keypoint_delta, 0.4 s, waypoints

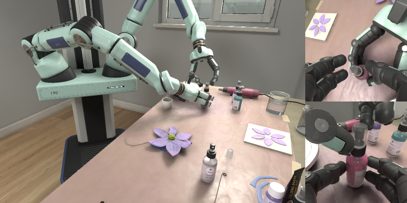R 261 384 898, 77 44 46, 52 0 -86, 33, tips 0 -29 177, 15 27 178, -15 27 178. L 262 301 903, 13 79 -59, -95 27 14, 33, tips 0 28 176, 15 -27 178, -15 -27 178. Camera 1180, 0 41 91, 100 -1 0

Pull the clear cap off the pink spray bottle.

R500500500509500485491500515t500515494i500490496m500489496 L500504500496501501505499499t500500500i500500500m500500500
